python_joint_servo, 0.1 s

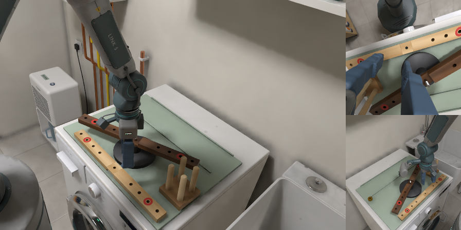R joints 15 27 130 0 23 28, 418 -105 97, -1 0 -100, 68 74 0, 48. Torso joints 255. Camera -27 -540 716, 67 43 -60, 60 -79 10
arm.servo_j([0.263, 0.466, 2.275, -0.004, 0.404, 0.482])
arm.gripper.move(0.048)
torso.move(0.255)

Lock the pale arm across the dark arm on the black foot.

arm.servo_j([0.286, 0.479, 2.287, -0.002, 0.376, 0.780])
